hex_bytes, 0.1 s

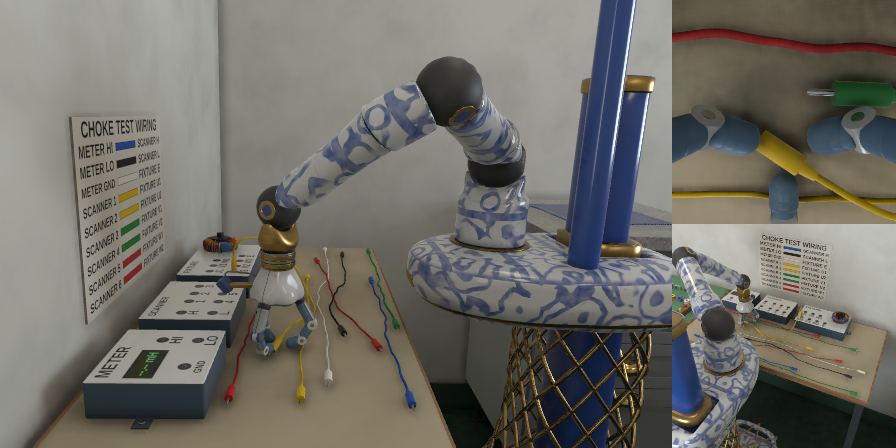R -94 406 834, -1 100 0, 43 1 90, 31, tips 0 -24 132, 20 12 133, -21 12 132. Base. Camera 1210, 1 21 98, 100 -3 0

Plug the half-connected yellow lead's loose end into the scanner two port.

7FC80680682B7FE832CCB8007E28037EE7F68008157F5800800800800
